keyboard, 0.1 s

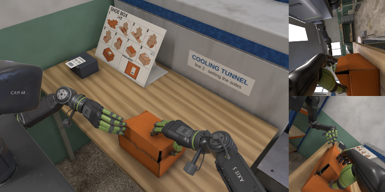R 63 646 473, -31 91 28, -67 -42 62, 70, tips 15 6 125, 20 93 125, 4 88 125, -12 85 121, -28 86 109. L -90 639 553, 91 40 8, -22 33 92, 82, tips 18 -1 125, 21 -99 126, 3 -97 125, -14 -97 122, -27 -97 106. Base. Camera 770, 0 67 74, 100 0 0

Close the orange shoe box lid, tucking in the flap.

R> f1 s2 k3 l2 x1 middle 0 2 1 ring 0 6 0 little 0 5 -1 L> a17 r5 w9 k4 e2 j1 z6 thumb 0 1 0
